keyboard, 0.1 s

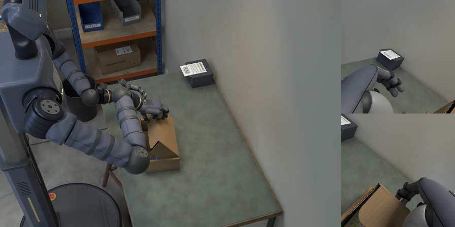R -67 1381 1245, 14 99 4, 95 -15 26, 49, tips 15 14 124, 24 79 125, 6 77 125, -10 41 61, -21 40 55. L -132 1404 1372, 87 41 -28, -36 11 -93, 34, tips 15 -21 124, 24 -70 125, 6 -70 126, -10 -41 63, -22 -39 57. Base. Camera 1543, 0 74 68, 100 0 0

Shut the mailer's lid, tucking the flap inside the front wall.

R> a5 f6 s1 i1 e1 l3 x15 thumb 0 1 0 index 0 -2 0 middle 0 -2 -1 L> x2 ring 0 0 2 little 0 0 1
